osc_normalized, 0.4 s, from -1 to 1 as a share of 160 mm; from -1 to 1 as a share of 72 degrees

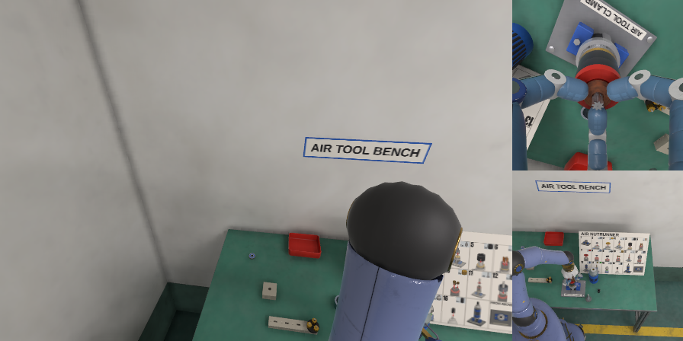R 227 -276 137, 0 0 -100, 41 91 0, 20, tips 0 -18 131, 15 9 131, -16 9 132. Base. Camera 27 125 789, 83 -25 -51, -28 -96 0

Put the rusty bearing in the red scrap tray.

[0.079, 0.006, 0.170, 0.000, 0.002, -0.024, 0.93, 0.000, 0.014, -0.008, -0.020, -0.012, -0.014, 0.024, -0.010, -0.019, 0.000, 0.000, 0.000]
